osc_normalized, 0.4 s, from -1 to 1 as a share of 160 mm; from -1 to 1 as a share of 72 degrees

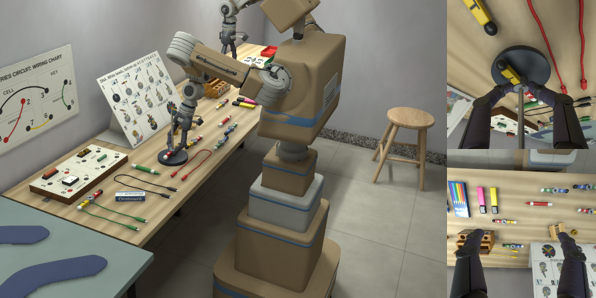R 376 -163 245, 0 0 -100, 0 100 0, 126, tips 0 -74 146, 0 74 147. L 379 296 42, 19 32 -93, -88 48 -1, 18, tips 0 17 145, 0 -18 146. Base. Camera -434 1622 910, 36 -79 -49, -90 -43 3

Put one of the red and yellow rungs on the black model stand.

[0.000, 0.000, 0.000, 0.000, 0.000, 0.000, -1.00, 0.000, 0.000, 0.000, 0.000, 0.000, 0.000, -0.003, -0.001, -0.003, 0.000, 0.000, 0.000, 0.67, 0.000, 0.148, 0.061, 0.000, -0.214, 0.100, 0.000, 0.000, 0.000]
